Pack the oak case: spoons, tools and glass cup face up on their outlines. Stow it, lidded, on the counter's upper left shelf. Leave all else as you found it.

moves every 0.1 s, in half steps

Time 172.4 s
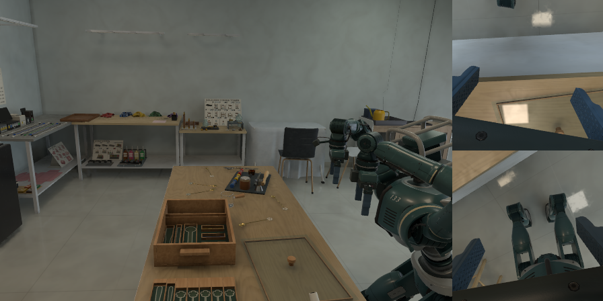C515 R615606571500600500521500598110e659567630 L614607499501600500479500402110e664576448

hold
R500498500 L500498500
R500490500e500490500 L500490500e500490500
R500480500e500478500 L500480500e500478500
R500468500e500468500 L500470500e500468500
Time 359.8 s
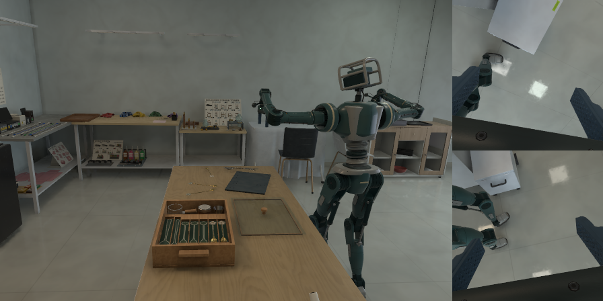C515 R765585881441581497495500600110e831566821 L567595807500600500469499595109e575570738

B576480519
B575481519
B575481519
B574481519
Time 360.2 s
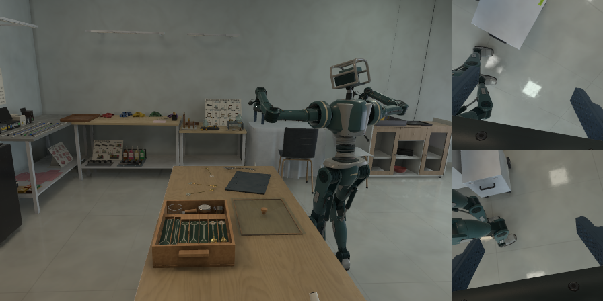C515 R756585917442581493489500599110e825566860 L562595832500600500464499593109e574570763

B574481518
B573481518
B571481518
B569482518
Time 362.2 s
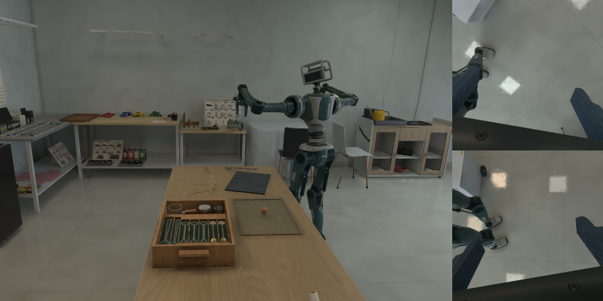C515 R709585999444581482470500596110e788566991 L535595913500600500447500585109e560570848

B509497502
B505498501
hold
hold
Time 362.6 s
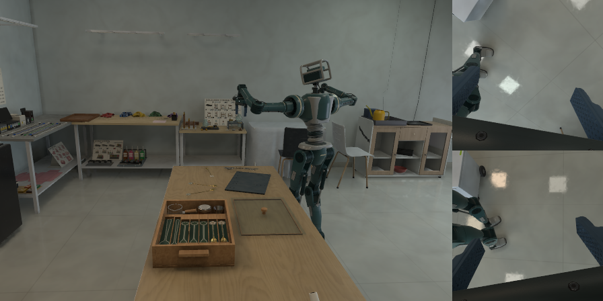C515 R708585999444581482470500595110e787566994 L534595915500600500447500585109e560570850

hold
B501500501
B504500503
B509501507
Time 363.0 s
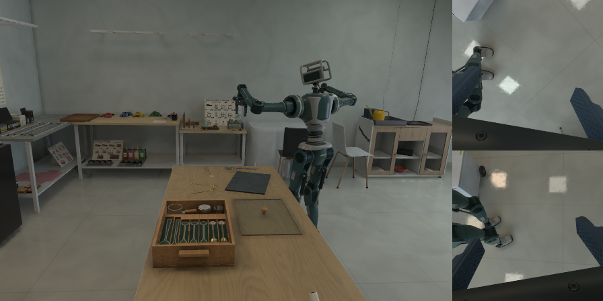C515 R708585999444581482470500595110e786566995 L534595915500600500446499584109e560570850

B514502511
B519502514
B523503517
B528504521
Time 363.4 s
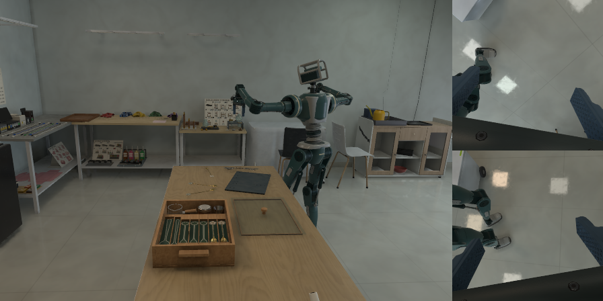C515 R698585999445581480466500594110e778566999 L529595914500600500443499582109e557570851

B532504525
B536505529
B540506532
B544507534
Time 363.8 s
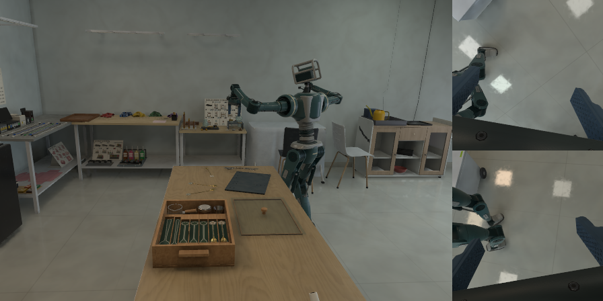C515 R677585999447581475459500591110e760566999 L519595913499600500437499577109e552570852

B548507537
B551507540
B555508544
B558509546
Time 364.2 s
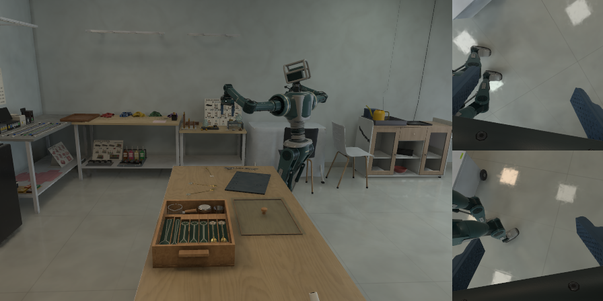C515 R645585999450581469448500586110e731566999 L504595910499600500428499570109e545570853

B561510548
B564510550
B567511552
B569511554
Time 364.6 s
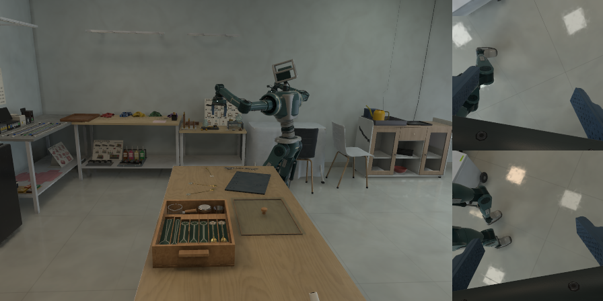C515 R603585999455581462436500577110e691566999 L487595903499600500419499558109e535570853

B570511555
B572512557
B573513558
B575513559
